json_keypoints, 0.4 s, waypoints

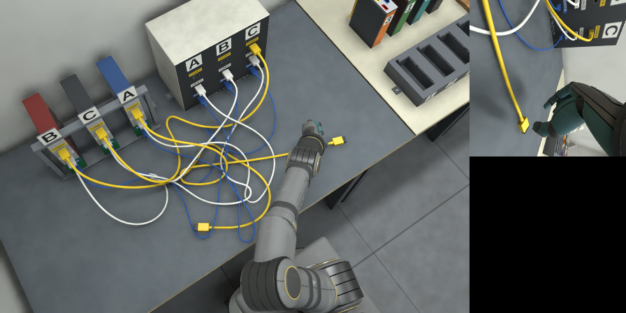R 376 -226 66, -20 -61 -76, 95 -31 0, 18, tips 13 18 104, 13 60 106, 5 36 62. Base. Camera 90 237 1127, 32 -21 -92, -55 -84 0
{"arm": {"points": [399.9, -152.5, 158.0, 357.8, -220.1, 66.3, 393.4, -231.8, 66.2], "thumb": [12.9, 18.2, 104.1], "index": [13.0, 60.5, 105.7], "middle": [5.3, 36.1, 62.2]}, "base": [0.0, 0.0, 0.000]}

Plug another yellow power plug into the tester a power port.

{"arm": {"points": [388.0, -193.2, 104.2, 345.9, -259.9, 11.8, 381.7, -271.9, 11.9], "thumb": [12.8, 17.7, 104.2], "index": [13.1, 59.7, 105.3], "middle": [5.3, 36.6, 61.5]}, "base": [0.0, -0.1, 0.000]}
